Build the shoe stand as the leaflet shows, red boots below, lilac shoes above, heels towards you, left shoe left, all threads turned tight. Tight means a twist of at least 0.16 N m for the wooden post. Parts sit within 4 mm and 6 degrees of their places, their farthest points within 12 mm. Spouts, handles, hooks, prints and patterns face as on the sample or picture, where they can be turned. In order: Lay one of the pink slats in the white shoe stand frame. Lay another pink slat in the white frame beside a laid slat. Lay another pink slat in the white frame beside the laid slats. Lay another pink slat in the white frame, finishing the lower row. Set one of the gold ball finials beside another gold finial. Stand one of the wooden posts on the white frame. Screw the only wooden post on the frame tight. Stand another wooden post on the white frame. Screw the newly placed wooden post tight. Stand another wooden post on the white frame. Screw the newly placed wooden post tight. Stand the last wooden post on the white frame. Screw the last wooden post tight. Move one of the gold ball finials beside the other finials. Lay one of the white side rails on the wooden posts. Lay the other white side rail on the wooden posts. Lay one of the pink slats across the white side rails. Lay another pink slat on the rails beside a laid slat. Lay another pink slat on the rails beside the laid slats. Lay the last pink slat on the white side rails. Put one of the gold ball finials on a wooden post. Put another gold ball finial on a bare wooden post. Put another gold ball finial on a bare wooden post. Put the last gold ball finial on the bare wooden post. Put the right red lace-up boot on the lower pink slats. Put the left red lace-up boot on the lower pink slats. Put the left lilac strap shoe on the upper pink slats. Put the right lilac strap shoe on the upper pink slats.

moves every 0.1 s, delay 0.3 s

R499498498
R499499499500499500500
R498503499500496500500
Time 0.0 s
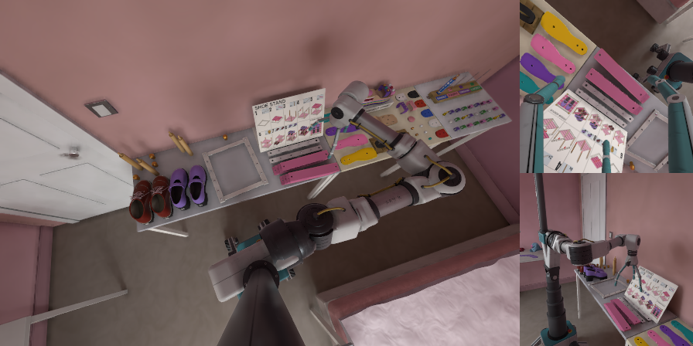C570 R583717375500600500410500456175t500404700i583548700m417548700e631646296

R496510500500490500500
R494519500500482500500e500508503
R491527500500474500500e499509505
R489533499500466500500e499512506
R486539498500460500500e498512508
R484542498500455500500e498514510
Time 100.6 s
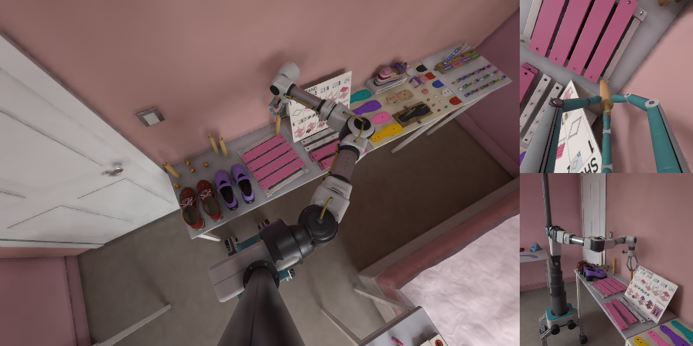C570 R528737426496600507466492594021t500484699i515508700m486509699e588662348

R499498499497573506500
R500498499498573505500
R500499499498573505500e500501500
R500499499498573505500
R500498499498573506500
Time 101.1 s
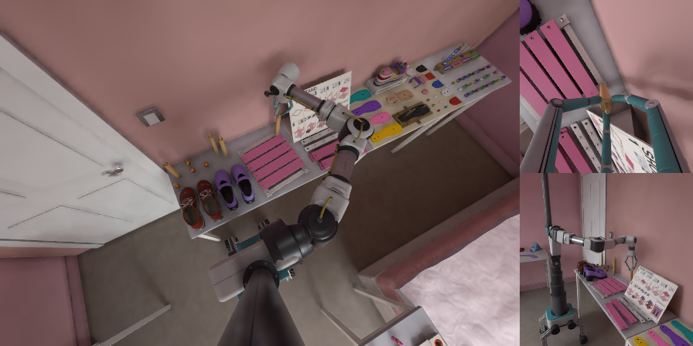C570 R528738426496600507563497578021t500484699i515509700m486509699e588663348

R500498499498573506500
R500499499498569506500e500502500
R500499499498550504500
hold
hold
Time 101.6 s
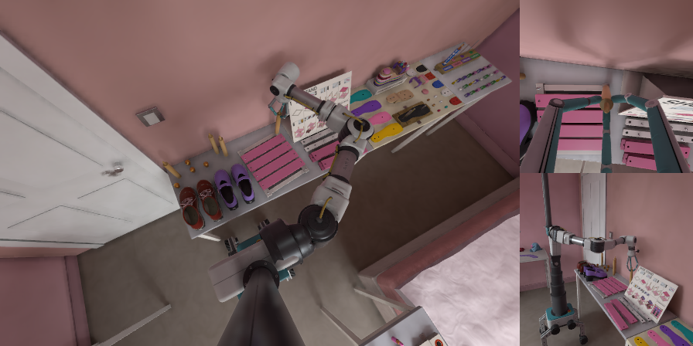C570 R528738426496600508599505487021t500483699i515508699m485509699e588664347

hold
hold
hold
R499498498501499500500t500507498i490496497m509495497
R499498498501497500500t500501500i500500501m500500501
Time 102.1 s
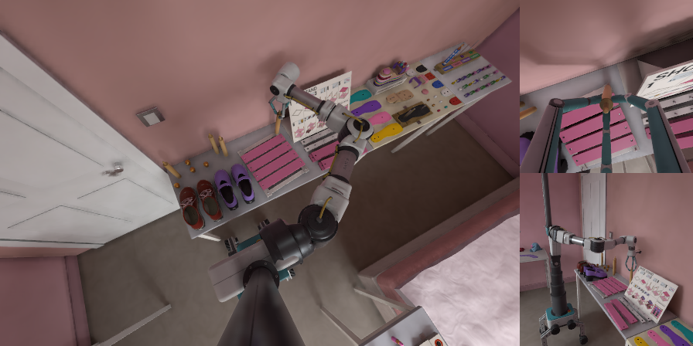C570 R528738426496600507593507464021t500483699i515508699m485509699e588664348

R500498498501493500500t500499500i501500500m499500500
R500499499501489499500t500498500i501501500m499501500
R500499499501480498500t500498499i501501499m499501499
R499499499501470497500t500498500i502501500m498501500
R499498498502455496500t500492500i507504500m493504500
R499498498502442496500e499497501
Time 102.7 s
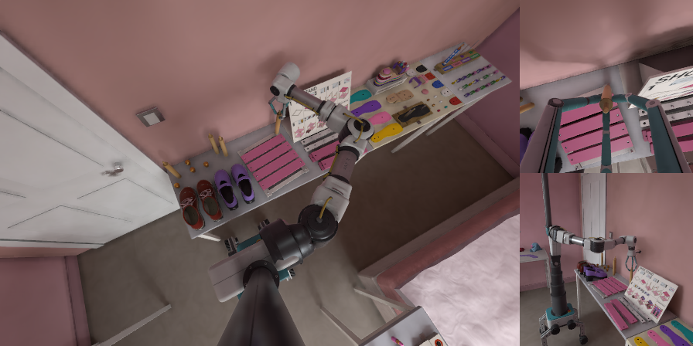C570 R528738426496600508597506475026t500481699i516510700m483510699e588664347

R500498498503432495500m496503500
R500498498503428495500
R499499498503427494500
R499499498503427494500
R499499498503427494500e499498500
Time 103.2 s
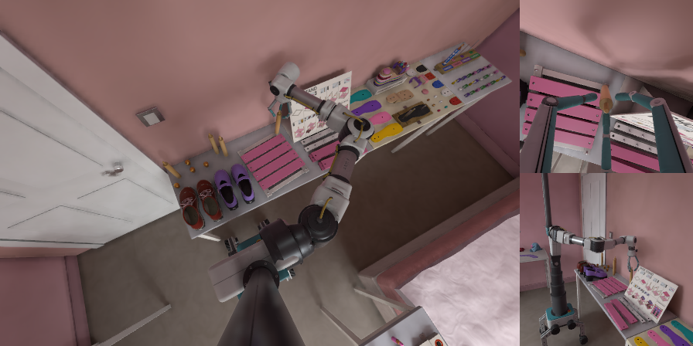C570 R528737426496600508586500551041t500473699i523514700m477514699e588663347

R499498499503427495500
R500498499503426495500
R500499498503426494500
R500499498503426494500e499498501
R499498498503427494500
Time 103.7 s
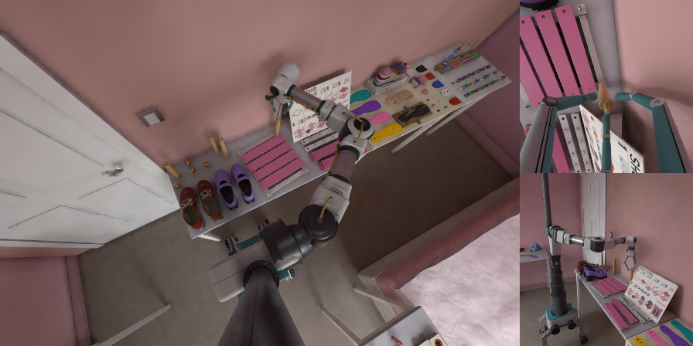C570 R528738426495600508500492600041t500473699i523514700m477514699e588663348

R499498498503427494500
R499497499504427494500
R500498499504427494500e499498501
R500498499503427494500
R500498498503426494500
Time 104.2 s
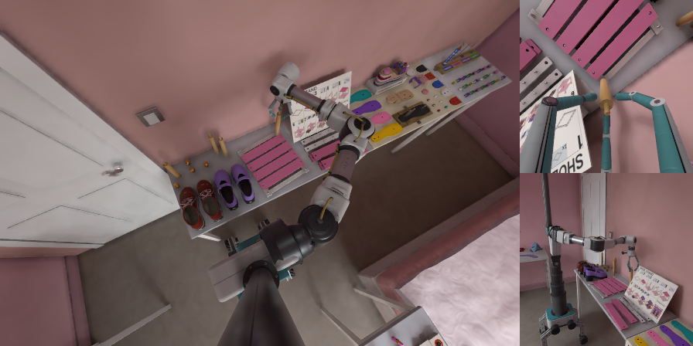C570 R528738426496600508414493550041t500473699i523514700m477514699e588662348

R499499498503426494500
R499499498503426494500e499498501
R500499499503427494500
R500498499503427494500
R499498499503427495500
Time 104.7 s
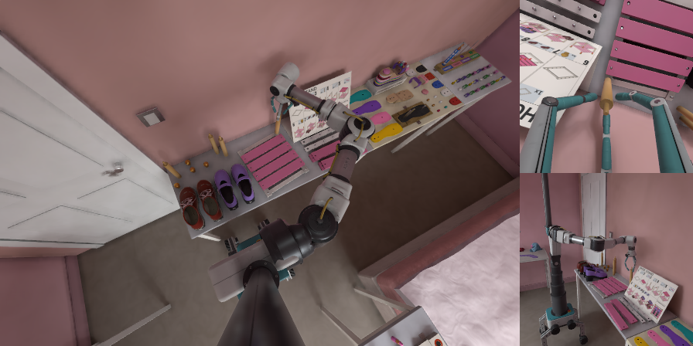C570 R528738426496600508413500451041t500473699i523514700m477514699e588661348

R499498498503427495500e500497500
R499499498503430495500
R500498498503449496500
hold
R500498498501489499500
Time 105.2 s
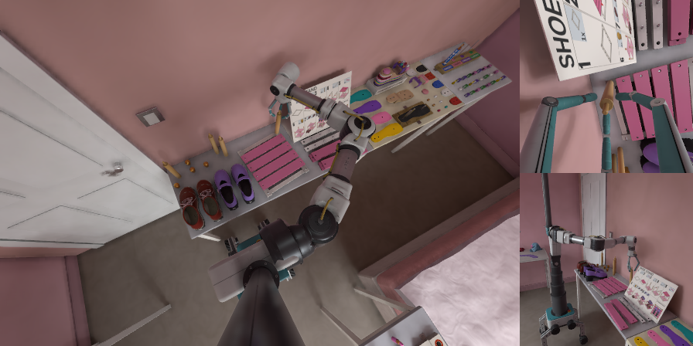C570 R528738426496600507487507401041t500473699i523514700m477514699e588660348

hold
hold
hold
R499499499500501500500t500505500i495496500m505497500
R499499499500503500500t500511500i490494500m509494500
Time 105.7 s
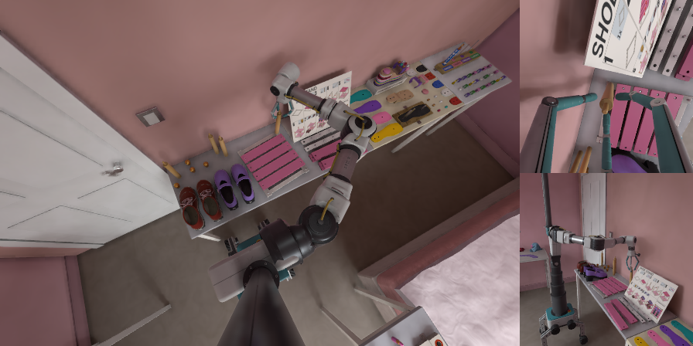C570 R528737426496600508522509403041t500473699i523514700m477514699e588660347

R499499499500505500500t500511500m510494500
R500498498500508501500t500503499i494497498m505497498
R500498498499517501500t500505497i489494495m509494496
R500498498499528502500t500509496i485492493m513492494
R499498499498543503500t500507498i489495496m510494496
R499498499498555504500e499500500
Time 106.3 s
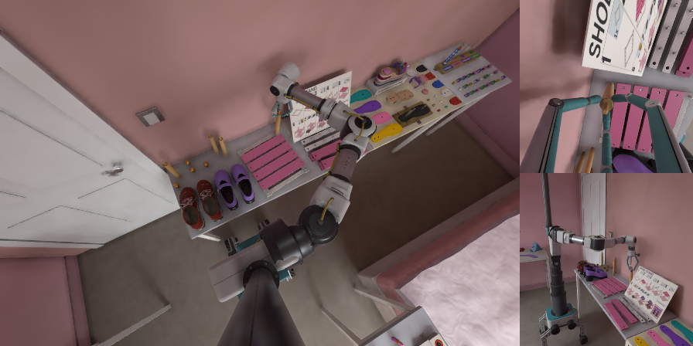C570 R528738426496600508513508401023t500482698i515508699m484509699e588660347

R499498499498563505500
R499497498498567505500m510493497
R499498498497568506500
R499498498497569506500
R499498499497569506500e499501500
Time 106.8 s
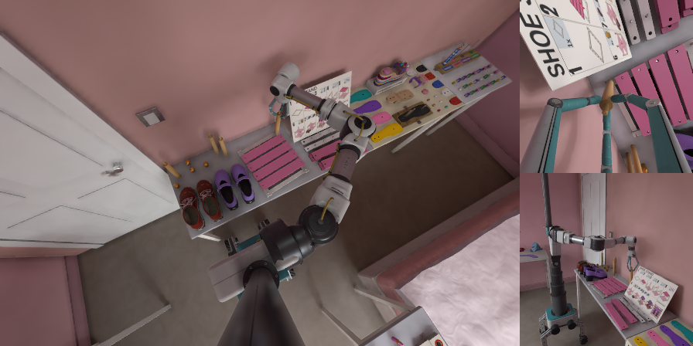C570 R528738426496600508442504418022t500483698i515508699m485509699e588660348

R499498499497569505500
R499498499497568505500i488497497m509492496
R499498499497568505500
R500498499498569506500e500500501
R500498499498569505500i487496496m510492496
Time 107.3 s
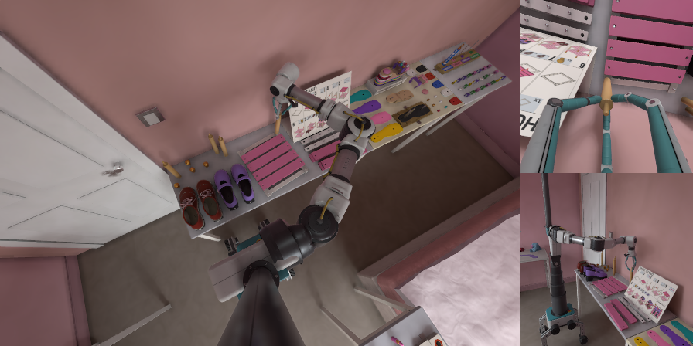C570 R528738426496600507400496501022t500483698i516508699m485509699e588661348

R500498499498569505500t500508498i485495495m512491495
R499498499497569506500t500509497i484494494m513490494
R499498499497569506500t500508498i486495495m512491495
R500498498497569506500t500510497i484494494m513490494
R500498498498569505500t500508498i486495495m512492495e500500500
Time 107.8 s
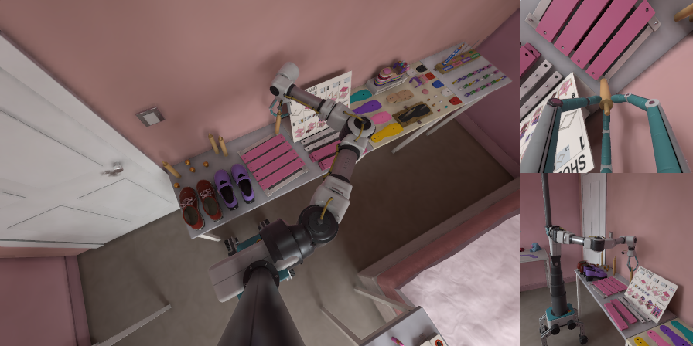C570 R528737426496600508445492583021t500483698i515508699m485508699e588661348

R500498498498565505500t500506499i489496496m509493496
R499498498499547504500
R499498498499526502500
hold
hold
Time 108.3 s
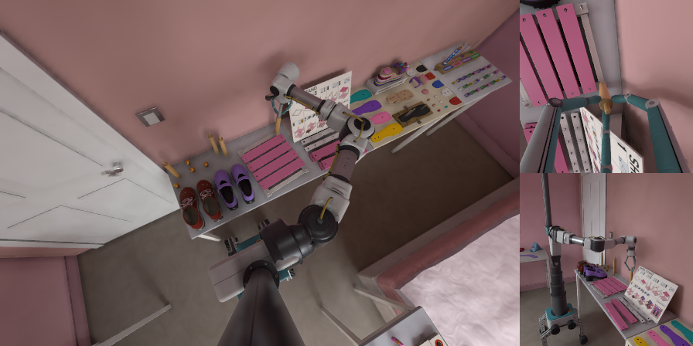C570 R528738426496600508532494594021t500482698i515509699m485508699e588662347

hold
Ri490494496
R500498499500504501500t500513496i482489493m518489493
R500498499500510501500t500522491i471483486m529483486
R500498498500517502500t500523491i469483485m530482485
R500498498500523502500i469483485m530481485
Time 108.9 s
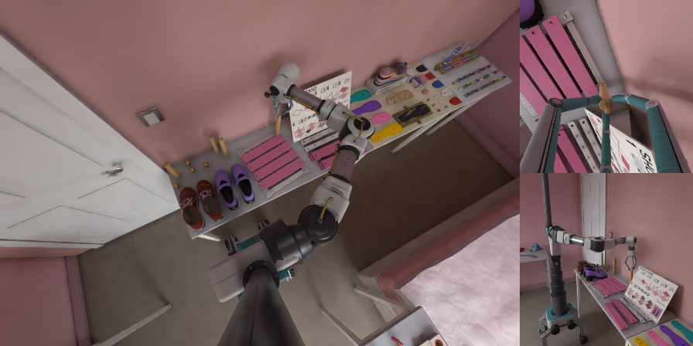C570 R528738426496600507541495591021t500483698i515509699m485508699e588662347

R499498499499526502500
R499498499499527502500
R499498499499527502500
R499498499499527502500t500526489i464481481m533478482
R499498499499528502500t500530488i459480478m536475480
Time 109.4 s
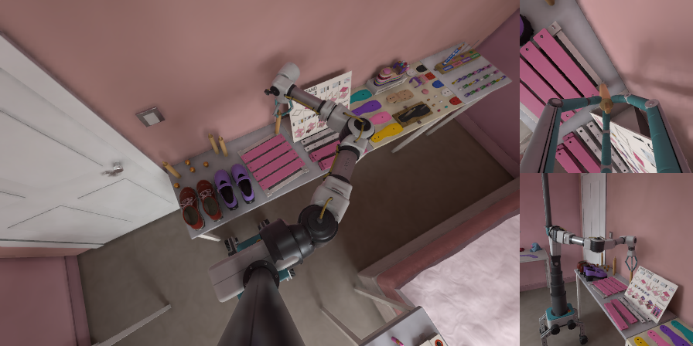C570 R528738426496600507564497577020t500484698i515507699m486508698e588663347

R499498499499528502500t500533485i454479474m538471476e499500500
R499498499500528502500i453480474
R499497500500528502500i452481474m536469477
R499497500500528503500t500532486i451482474m534468477
R499497500499529503500
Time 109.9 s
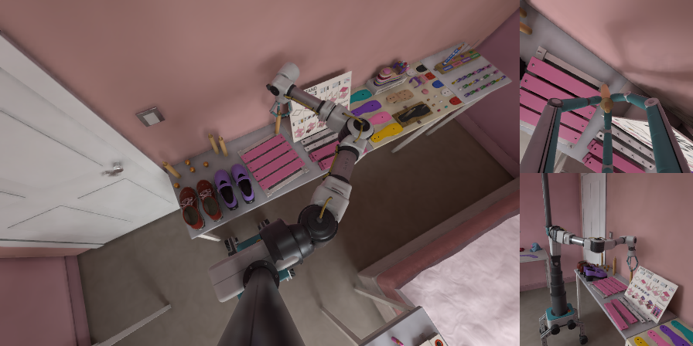C570 R528738426496600507588500547019t500484697i517505699m489510697e588663348

R499497500499524502500i450485474m532466478
hold
R499497501500508501500i448487474m530464478
hold
Rt501533486i449489474m531461476
